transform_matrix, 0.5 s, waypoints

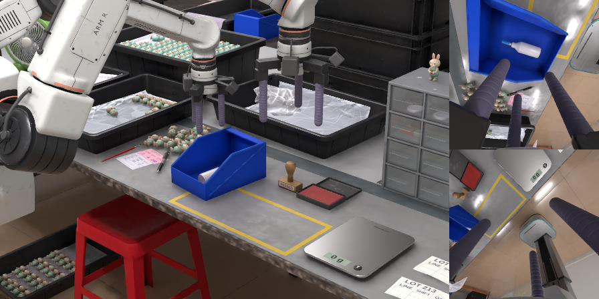R 620 -349 341, 0 0 -100, 0 -100 0, 116. L 764 69 164, -1 0 -100, -91 -42 1, 72. Camera -526 -1281 909, 65 64 -40, 70 -72 -2
right matrix: 1.000 -0.001 -0.002 0.620 -0.001 -1.000 0.001 -0.349 -0.002 -0.001 -1.000 0.341; gripper: 0.116
left matrix: 0.420 -0.908 -0.007 0.764 -0.908 -0.420 0.003 0.069 -0.006 0.005 -1.000 0.164; gripper: 0.072

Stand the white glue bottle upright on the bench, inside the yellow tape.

right matrix: 1.000 -0.001 -0.001 0.620 -0.001 -1.000 0.000 -0.349 -0.001 0.000 -1.000 0.341
left matrix: 0.231 -0.973 -0.001 0.780 -0.973 -0.231 0.001 0.042 -0.001 0.001 -1.000 0.135
